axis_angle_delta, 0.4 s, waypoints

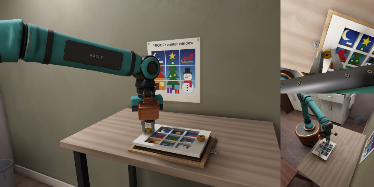R 746 -438 50, 0 0 -100, 41 -91 0, 23. Camera 93 -699 326, 90 39 -20, 39 -92 -6

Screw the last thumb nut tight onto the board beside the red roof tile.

position: 0.0 0.0 0.0; rotation: 0.00 0.00 -1.00 44.1; gripper: 1.3
